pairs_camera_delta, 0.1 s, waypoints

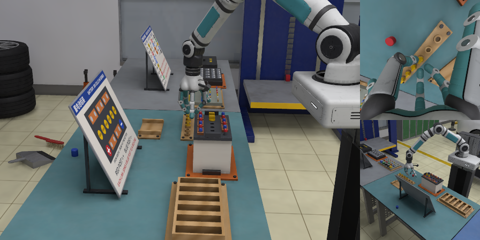R 49 -39 1837, -1 94 33, -94 -12 32, 20, tips 0 -18 146, 113 -36 129, 11 15 146, -10 15 147, -113 -37 129. Base. Camera 684, 1 -94 -34

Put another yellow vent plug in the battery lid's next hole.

position x=-6 y=+10 z=+29 rotation rx=+0.6 ry=-13.4 rz=-4.6 grip=-1 thumb thumb_x=+0 thumb_y=+0 thumb_z=+0 index index_x=-2 index_y=+0 index_z=+1 middle middle_x=+0 middle_y=+0 middle_z=+0 ring ring_x=+0 ring_y=+1 ring_z=+0 little little_x=+0 little_y=+0 little_z=+0 | base forward=+0 left=+0 turn_left=+0.0
